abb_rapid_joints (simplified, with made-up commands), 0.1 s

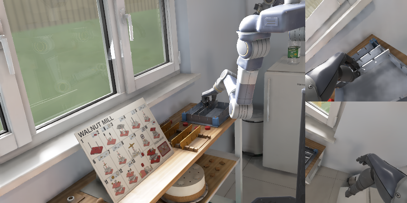R joints 74 84 -49 100 77 -96 18, 460 -374 422, 0 0 -100, 100 0 0, 96, tips 15 -12 123, 21 106 124, 4 106 125, -13 107 122, -28 104 102. L joints -17 17 -25 85 -27 -75 57, 498 5 61, 10 0 -99, -97 -21 -10, 0, tips 15 -41 124, 23 -55 125, 6 -54 125, -10 -43 56, -22 -42 51. Torso joints 616. Base. Camera -590 1290 706, 74 -59 -33, -65 -75 -10
T_ROB_R: MoveAbsJ [74.4,84.4,-49.4,100.4,77.1,-96.2,18.5], v10, fine, tool0;
T_ROB_R: g_MoveTo 96.0;
T_ROB_R: Set_thumb [14.9,-12.0,123.1];
T_ROB_R: Set_index [21.1,105.6,124.2];
T_ROB_R: Set_middle [3.9,106.3,125.3];
T_ROB_R: Set_ring [-12.6,106.7,121.6];
T_ROB_R: Set_little [-28.1,104.4,102.2];
T_ROB_L: MoveAbsJ [-17.4,17.1,-25.5,84.5,-27.5,-74.7,57.5], v10, fine, tool0;
T_ROB_L: g_MoveTo 0.0;
T_ROB_L: Set_thumb [14.7,-40.8,124.5];
T_ROB_L: Set_index [23.5,-54.8,125.3];
T_ROB_L: Set_middle [6.2,-54.5,125.1];
T_ROB_L: Set_ring [-10.5,-42.8,55.9];
T_ROB_L: Set_little [-22.0,-41.6,50.7];
Set_torso [616.0];
Set_base [0.0,0.0,0.0];

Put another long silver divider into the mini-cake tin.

T_ROB_L: MoveAbsJ [-17.3,16.9,-25.4,84.2,-27.6,-74.1,57.7], v30, fine, tool0;
T_ROB_L: Set_thumb [15.6,-50.9,120.8];
T_ROB_L: Set_index [22.9,-50.6,123.1];
T_ROB_L: Set_middle [5.9,-49.9,123.8];
T_ROB_L: Set_ring [-10.7,-43.0,55.8];
T_ROB_L: Set_little [-21.3,-40.7,51.4];
Set_base [-0.1,0.1,0.0];
